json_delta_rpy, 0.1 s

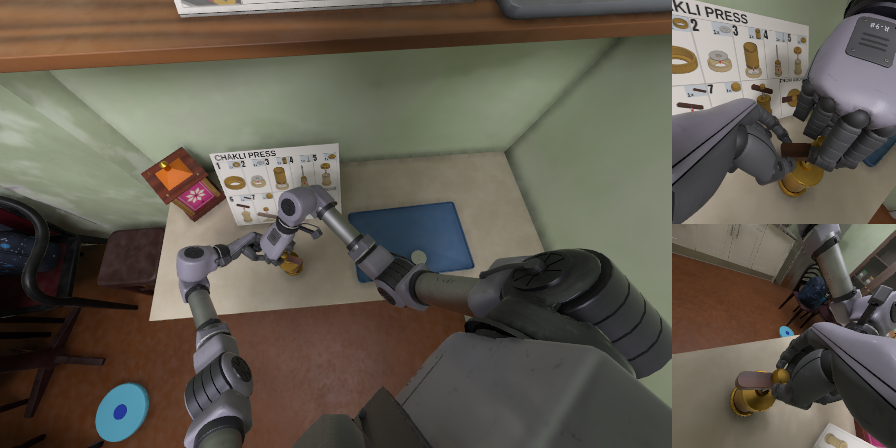R 444 -46 174, -1 -1 -100, -1 100 -1, 19, tips 14 30 124, 22 65 125, 5 64 124, -11 40 61, -27 37 56. L 487 -19 149, -62 -36 -70, -61 78 14, 6, tips 14 -33 123, 22 -62 125, 5 -45 63, -12 -43 56, -28 -40 51. Base. Camera 201 -38 913, 26 -25 -93, -68 -73 0

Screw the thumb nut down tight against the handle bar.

{"right": {"position": {"x": -0.7, "y": 0.1, "z": -0.2}, "rotation": {"roll": -0.3, "pitch": -0.3, "yaw": -11.7}, "grip": 0.04, "ring": {"ring_x": 0.0, "ring_y": 0.0, "ring_z": -1.6}}, "left": {"grip": 0.00}}
